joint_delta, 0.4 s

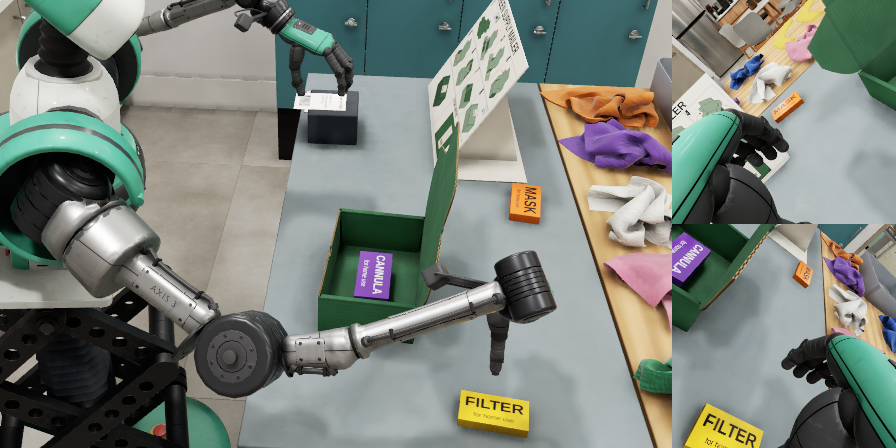R joints 62 43 -18 63 79 -94 -61, 594 -361 957, 4 4 -100, 45 89 5, 87, tips 15 -4 124, 21 97 125, 4 98 126, -13 98 122, -27 97 106. L joints 10 69 13 126 79 -66 3, 468 278 1016, 17 -11 -98, -86 47 -20, 69, tips 15 -5 125, 21 -89 125, 4 -89 126, -13 -89 122, -27 -91 108. Torso joints 234. Base. Camera 204 -1070 1719, 17 78 -60, 98 -20 2

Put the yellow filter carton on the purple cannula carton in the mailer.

R538482467431478481446499t500500500i500500500m500500500r500500500l499502499 L451471587470537467428501t500500500m500500500r500500500l500500500 T501 B500500500
